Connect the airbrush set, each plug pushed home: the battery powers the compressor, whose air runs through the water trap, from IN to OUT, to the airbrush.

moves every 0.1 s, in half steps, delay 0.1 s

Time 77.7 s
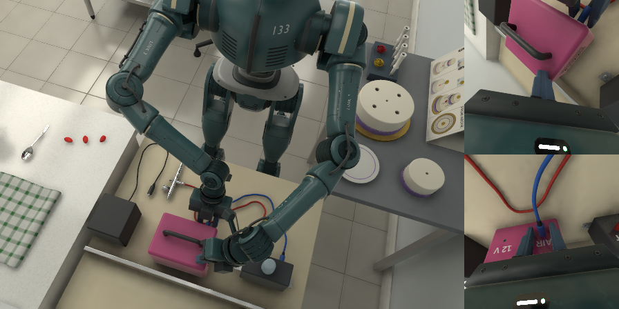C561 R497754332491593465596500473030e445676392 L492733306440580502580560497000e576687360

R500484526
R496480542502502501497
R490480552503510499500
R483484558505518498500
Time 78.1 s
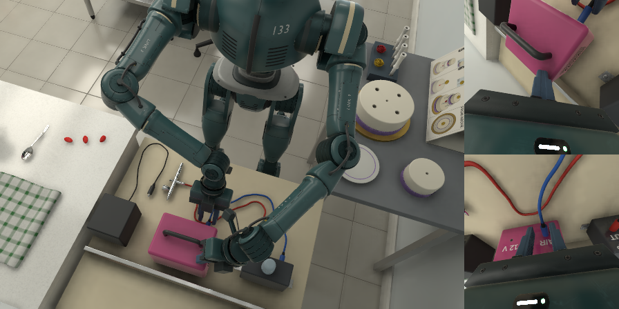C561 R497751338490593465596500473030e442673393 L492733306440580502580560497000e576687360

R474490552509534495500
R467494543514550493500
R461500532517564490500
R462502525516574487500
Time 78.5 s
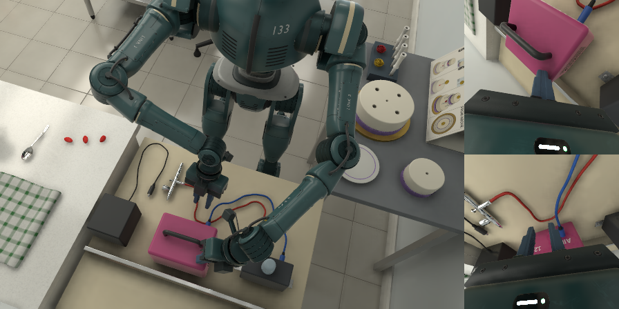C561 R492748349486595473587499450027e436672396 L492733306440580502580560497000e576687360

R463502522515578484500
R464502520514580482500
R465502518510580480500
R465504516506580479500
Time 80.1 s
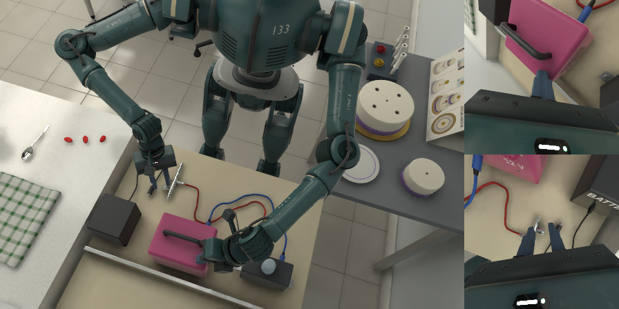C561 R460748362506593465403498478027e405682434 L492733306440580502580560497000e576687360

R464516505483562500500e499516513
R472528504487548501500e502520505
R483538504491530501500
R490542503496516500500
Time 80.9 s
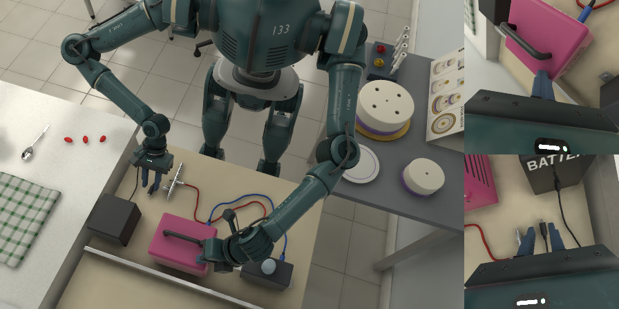C561 R451758364484587453405500531027e405689438 L492733306440580502580560497000e576687360

hold
hold
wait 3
R499500502
R501500503
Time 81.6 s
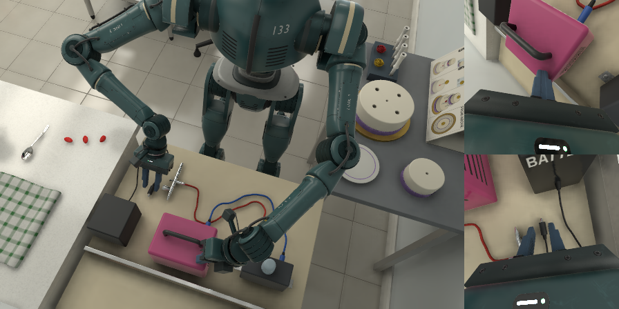C561 R451758364484587453405500531027e405690438 L492733306440580502580560497000e576687360

hold
hold
hold
R499504497
R497508497
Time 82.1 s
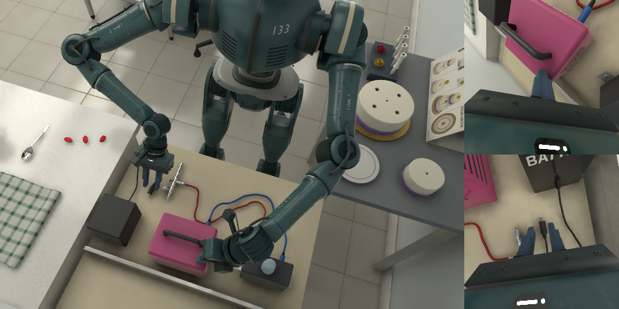C561 R451758365484587453405500531027e405690438 L492733306440580502580560497000e576687360

R497512497
R497512497
R497512497
R499512497
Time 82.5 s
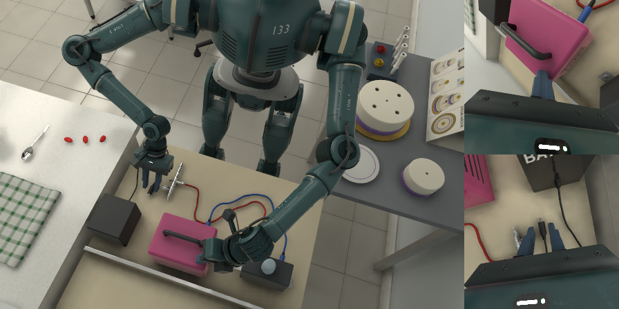C561 R451760364484587453405500531027e406690438 L492733306440580502580560497000e576687360

R499512497
R499512497
R500512500
R502512501
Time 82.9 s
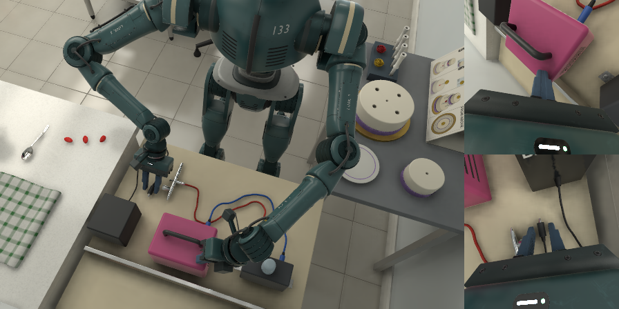C561 R450763364484587453405500531027e406692438 L492733306440580502580560497000e576687360

R501512498
R499502497 L499502497500500500500
hold
hold
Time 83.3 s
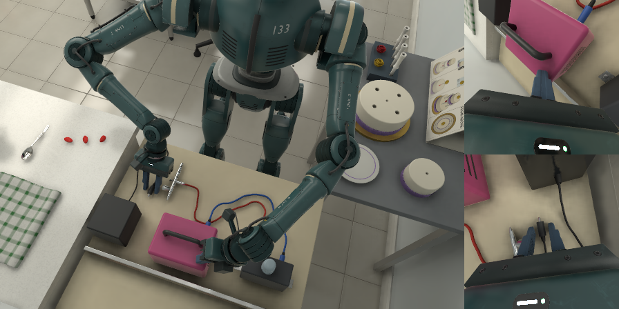C561 R450763364484587453405500531027e406692438 L492733306440580502580560497000e576687360

hold
L500502500
hold
hold
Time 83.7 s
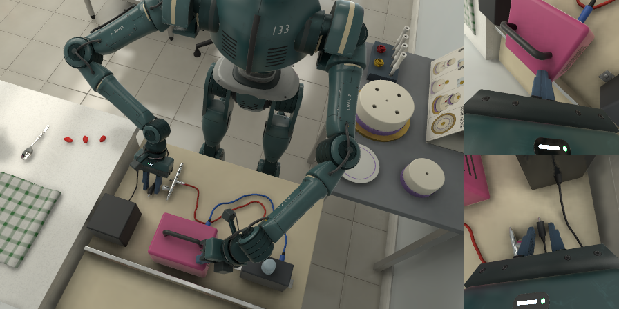C561 R450763364484587453405500531027e406692438 L492733306440580502580560497000e576687360

R499500497 L500504500
R499500497500500500473 L500506500
L500510500
R501498498 L500512500
R501490498 L500514500
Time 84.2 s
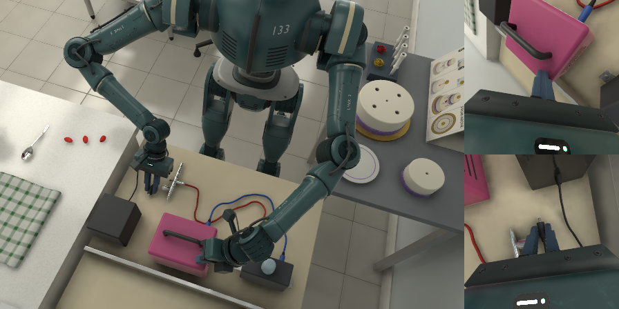C561 R450763364484587453405500531014e406692438 L492733306440580502580560497000e576687360

R501482498 L500518500
R501466498 L500520500
R506452496 L500522500
R521440491500498500500
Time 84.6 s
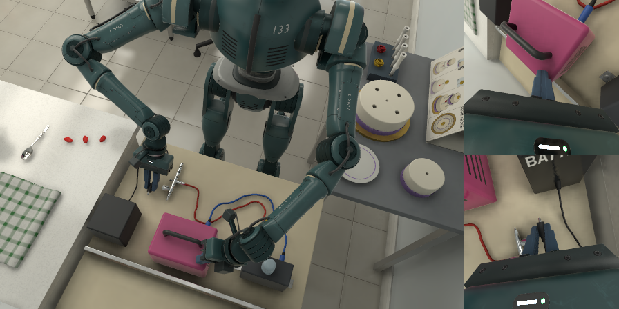C561 R451757364484587453405500531014e406690438 L492733306439579502579561497000e576687360

R538436485
R561442477e520492446
R579456472500498500500e536500426
R586478468500496500500
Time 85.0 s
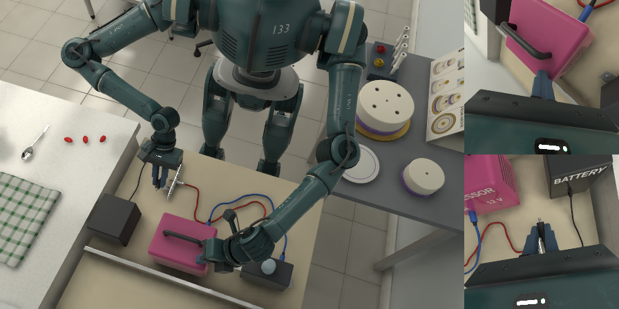C561 R462744361485587452405500530014e407688432 L492733306439579502579561497000e576687360

R583496467
R567514467500498500500
R548528468
R525534471
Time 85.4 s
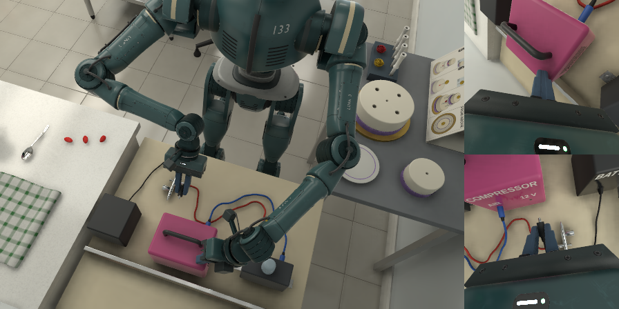C561 R478744354486587452404500528014e418692417 L492733306439579502579561497000e576687360

R507532477
R499526482
R496516488
R499508493
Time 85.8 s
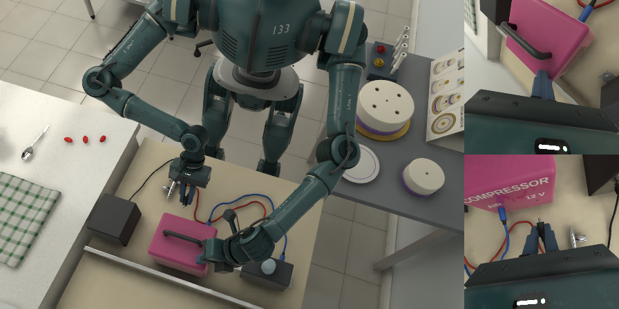C561 R480750350486587452404500528014e423695414 L492733306439579502579561497000e576687360

hold
hold
R499502497
R498504495
R496506490
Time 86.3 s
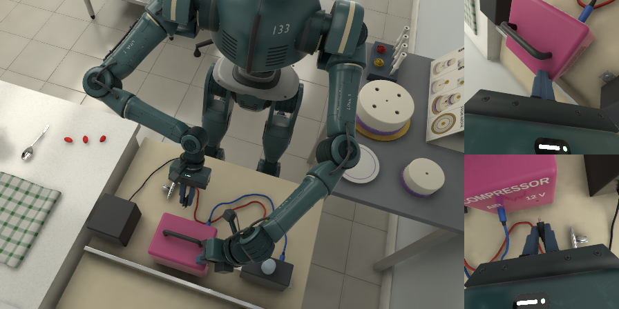C561 R480751350486586452404500528014e423695414 L492733306439579502579561497000e576687360

R496506488
R496506488
R496506490
R496506490
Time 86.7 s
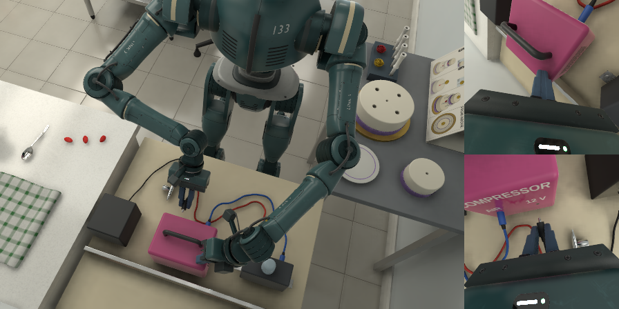C561 R479752348486587452404500528014e423695413 L492733306439579502579561497000e576687360

R496506488
R496506488
R496504490
R494504489
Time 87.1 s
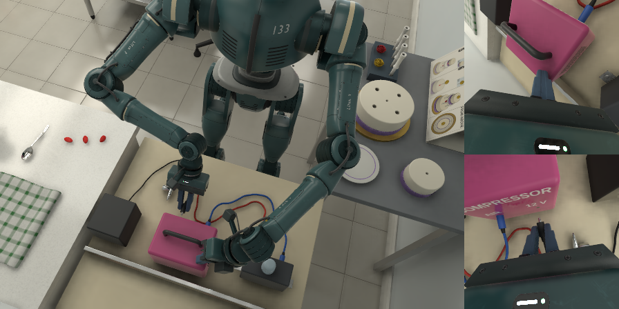C561 R479752346486587452404500528014e424696413 L492733306439579502579561497000e576687360

R495506487
R496506488e503494493
R496506488500502500500
R496506488
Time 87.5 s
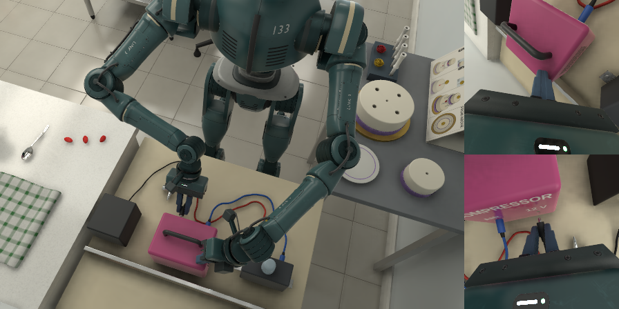C561 R478753343486586452404500528014e424695412 L492733306439579502579561497000e576687360

R496506488
R496504488
R496504488
R496502488
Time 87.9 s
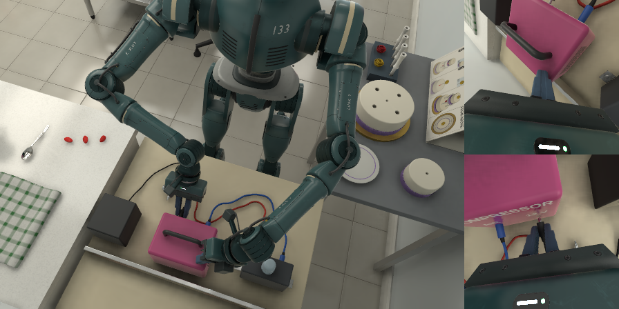C561 R477754341486586452404500529014e425695412 L492733306439579502579561497000e576687360

R496502488
R495502487
R493504484
R492504482496500500500
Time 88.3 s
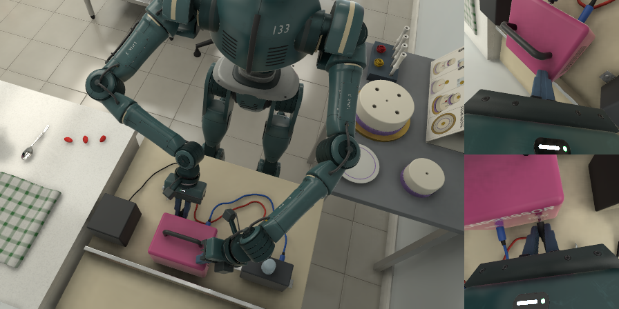C561 R477754340486587452404500529014e425695411 L492733306439579502579561497000e576687360

R491504479
R492504477
R491504475
R490504472
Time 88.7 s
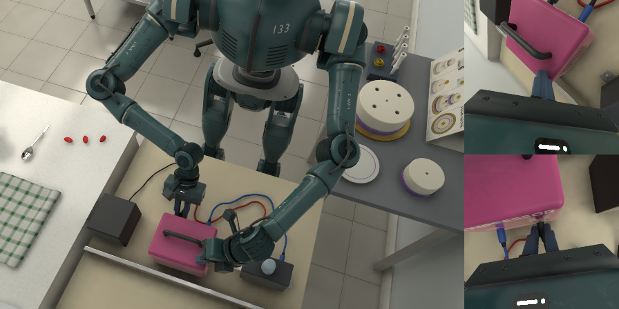C561 R476754339486586451404500529014e426695411 L492733306439579502579561497000e576687360

R500504496500500500500 L500504496500500500500
R497504497497500501500
hold
hold
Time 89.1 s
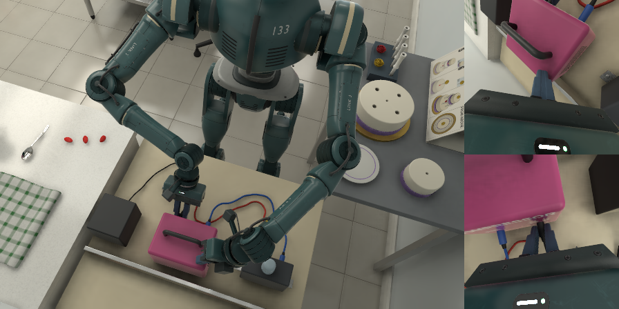C561 R476754338485586451404500529014e426695411 L492733306439579502579561497000e577687360

hold
hold
R499504497497500501500
R500504500
R499504502
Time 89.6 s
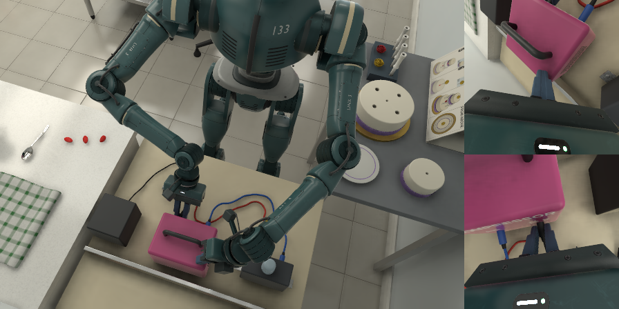C561 R476754338485586450404500529014e426695411 L492733306439579502579561497000e577687360

hold
hold
R499504502500500500517 L502496496
L505484498500500500529
L511462500
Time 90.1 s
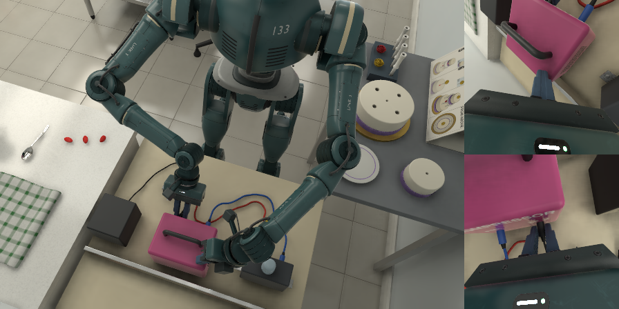C561 R476755339485585450404500529020e425696411 L492733305439579502579561497000e577687360

R500496500 L517448505500500500533
R502488501 L525442519
R502478505500500500504 L531444534
R502462512 L536454556
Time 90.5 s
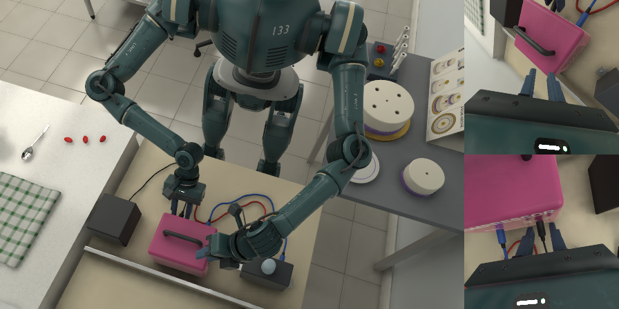C561 R476754339485585450404500529031e425695411 L496723307439579502579561497028e584683358

R502446520 L537462573
R502434538 L537472578502500501500
R500428552 L532480569
R498428568 L523486550
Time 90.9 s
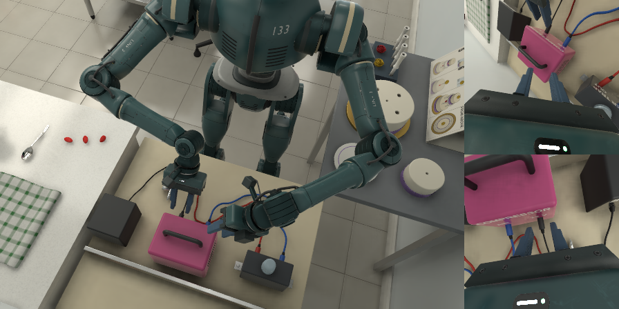C561 R477742344485585450404500529035e422691412 L504714321439580501579561497034e601682360

R496432578e468466521 L514492534502502501500
R495440576 L508498516
R494450567 L502500505
R497466549
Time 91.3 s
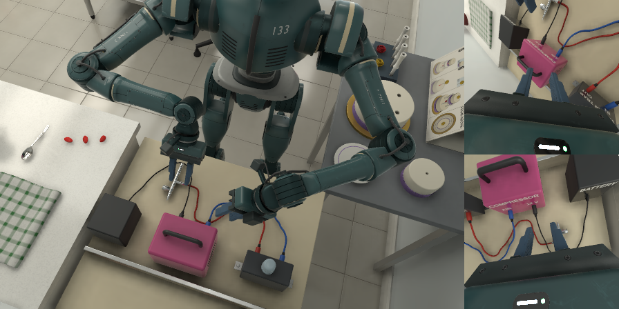C561 R476727360485585449404500528035e415685417 L508712329439579502579561497034e608682361

R498478532
R500490515
hold
hold
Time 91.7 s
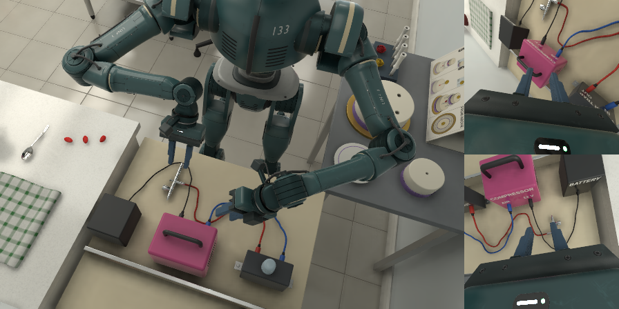C561 R476722367485585450404500529035e413683419 L508712329439579502579561497034e608682361

hold
hold
hold
hold
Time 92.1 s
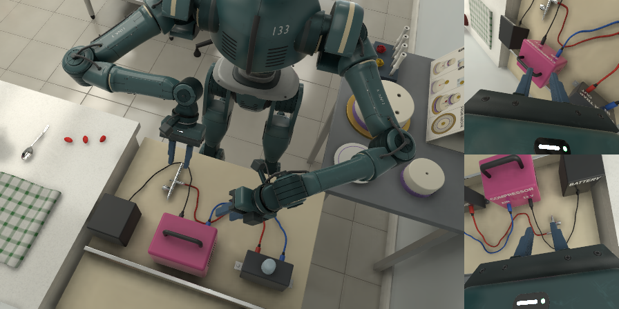C561 R476722367485585450404500529035e413683419 L508712329439579502579561497034e608682361

hold
hold
hold
hold
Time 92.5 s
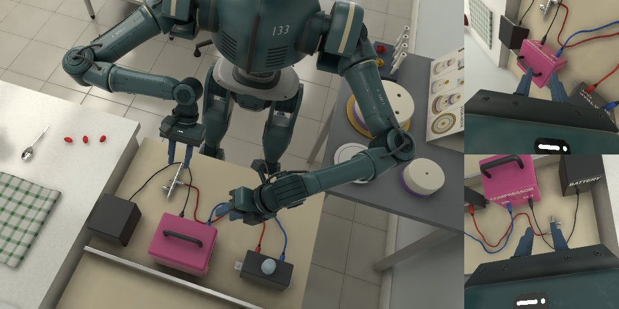C561 R476722367485585450404500529035e413683419 L508712329439579502579561497034e608682361

done
